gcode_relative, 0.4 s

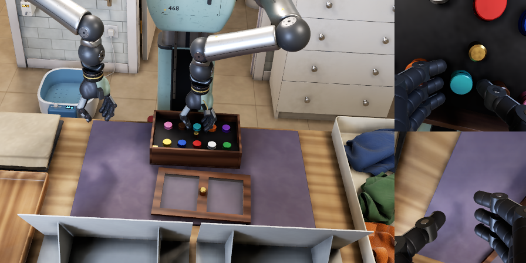R 423 -290 171, 0 0 -100, -50 87 0, 35, tips 0 -27 145, 23 25 147, 0 25 147, -23 25 147. L 336 37 75, -1 0 -100, 21 -98 0, 39, tips 0 29 145, 23 -25 146, 0 -28 147, -23 -25 147. Base. Camera 1822 -47 1314, -76 4 -65, 1 100 6

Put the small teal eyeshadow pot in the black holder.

T1 G91 G1 X49.2 Y91.1 Z-26.3 A0.8 B0.5 C0.4 S34.5
T2 G91 G1 X1.1 Y3.8 Z18.0 A0.0 B0.0 C0.3 S35.8
T2 M100 (thumb) 0.0 -1.3 -0.1
T2 M100 (middle) 0.0 1.2 0.0
